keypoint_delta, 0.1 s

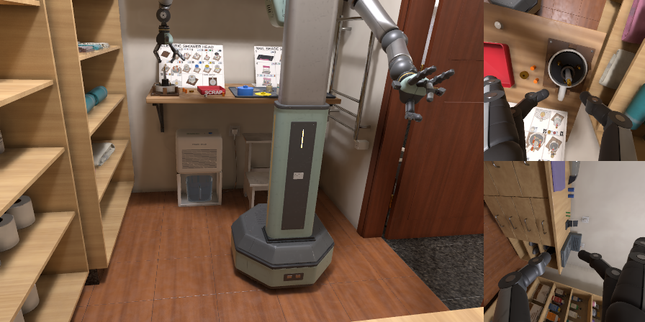R 502 176 891, -12 30 -95, 10 -94 -31, 44, tips 0 -31 145, 23 102 129, 0 30 147, -23 102 129. L -426 171 1953, 1 100 0, -96 1 -29, 49, tips 0 34 145, 23 -99 132, 0 -33 147, -23 -103 129. Base. Camera 1220, 1 37 93, 100 -4 0

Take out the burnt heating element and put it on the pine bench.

R500500500500504502501496499t500499500i500500500m500500499r500499501 L492525493495500506508499491t500500500i500496496m500500500r500500500 B500500500
